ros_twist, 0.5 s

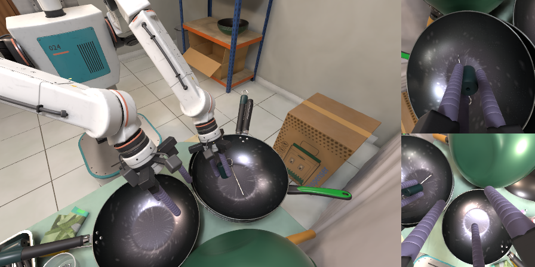R 816 16 240, 47 18 -86, 85 -36 39, 88. L 801 205 139, 55 1 -83, -40 -88 -28, 31. Camera 1013 -45 668, -55 40 -73, 61 80 -1

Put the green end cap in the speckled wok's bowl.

right_twist: {linear: {x: 0.004, y: -0.009, z: 0.001}, angular: {x: -0.03, y: -0.01, z: 0.00}}
right_gripper: {position: 0.088}
left_twist: {linear: {x: 0.020, y: -0.001, z: -0.117}, angular: {x: 0.00, y: 0.01, z: -0.01}}
left_gripper: {position: 0.000}
